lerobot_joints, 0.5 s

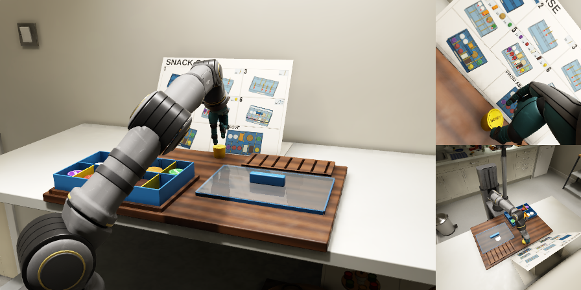R joints -141 -45 -118 62 -47 56 14, 643 -45 75, 0 0 -100, 100 0 0, 30, tips 13 10 105, 13 68 106, 5 36 62. Torso joints 392. Base. Camera -365 -441 406, 88 35 -31, 36 -93 -2
{"j1.pos": -140.7, "j2.pos": -45.0, "j3.pos": -118.4, "j4.pos": 62.1, "j5.pos": -47.0, "j6.pos": 56.0, "j7.pos": 14.3, "grip.pos": 37, "thumb_x.pos": 12.6, "thumb_y.pos": 10.1, "thumb_z.pos": 104.5, "index_x.pos": 12.8, "index_y.pos": 68.4, "index_z.pos": 105.5, "middle_x.pos": 5.1, "middle_y.pos": 36.3, "middle_z.pos": 62.5, "t1.pos": 391.9, "forward.pos": 0.0, "left.pos": 0.0, "turn_left.pos": 0.0}

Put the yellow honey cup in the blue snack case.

{"j1.pos": -139.5, "j2.pos": -45.0, "j3.pos": -118.8, "j4.pos": 65.9, "j5.pos": -47.7, "j6.pos": 52.9, "j7.pos": 15.8, "grip.pos": 37, "thumb_x.pos": 12.6, "thumb_y.pos": 11.9, "thumb_z.pos": 104.5, "index_x.pos": 12.8, "index_y.pos": 67.0, "index_z.pos": 105.5, "middle_x.pos": 5.1, "middle_y.pos": 36.4, "middle_z.pos": 61.9, "t1.pos": 391.9, "forward.pos": 0.0, "left.pos": -0.1, "turn_left.pos": 0.0}
